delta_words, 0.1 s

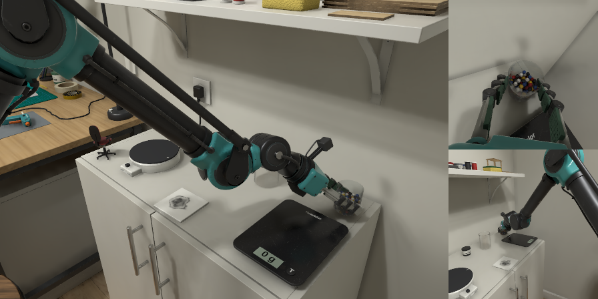R 292 499 661, 80 59 14, 17 0 -99, 58. Camera 540, 0 48 88, 100 1 0

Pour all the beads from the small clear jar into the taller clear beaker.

R left 11 up 40 away 4 ccw 1 close 10
